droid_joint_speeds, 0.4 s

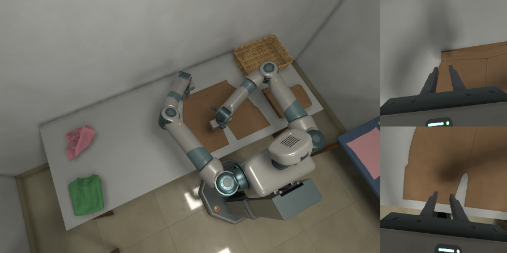R joints 91 8 -105 119 84 -77 113, 410 48 150, 0 -1 -100, -1 -100 1, 40. L joints 88 18 -111 65 98 -71 45, 736 134 95, -1 0 -100, -1 -100 0, 35. Torso joints 774. Base. Camera 83 447 1519, 29 -17 -94, -43 -90 3

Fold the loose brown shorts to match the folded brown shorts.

[-0.19, -0.43, -0.06, -0.29, -0.14, 0.01, 0.19, 0.71, -0.11, -0.12, 0.02, -0.28, 0.01, 0.02, -0.14, 0.73, 0.001, 0.000, 0.000, 0.000]
